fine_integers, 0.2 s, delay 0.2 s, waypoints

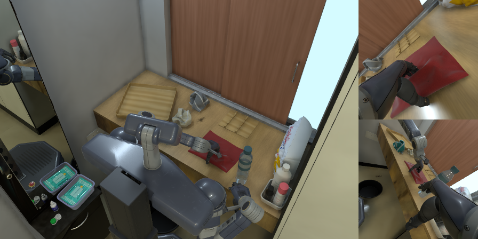R 288 -234 933, 15 14 -98, 71 67 20, 96, tips 15 -12 123, 21 106 124, 4 106 125, -13 107 122, -28 104 102. L 524 26 812, 2 0 -100, -100 0 -2, 82, tips 15 2 124, 21 -94 126, 4 -96 125, -13 -96 122, -28 -96 107. Base. Camera -453 -498 2235, 55 43 -72, 60 -80 -1
28768,-23395,93297,12051,27980,2895,9600,1495,-1205,12306,2109,10564,12424,397,10633,12533,-1253,10668,12163,-2814,10436,10223,52388,2555,81224,-22067,22118,-161,8211,1522,210,12442,2058,-9411,12618,409,-9589,12537,-1273,-9567,12198,-2819,-9564,10669,0,0,0

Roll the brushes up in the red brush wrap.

28789,-23372,93327,11878,28010,3076,9600,1492,-1200,12307,2112,10562,12425,393,10631,12533,-1256,10666,12164,-2816,10434,10224,52108,2596,81224,-21906,22200,-274,7153,1525,-364,12464,2065,-8984,12515,406,-9021,12538,-1272,-9119,12198,-2727,-9062,10866,-1,1,11
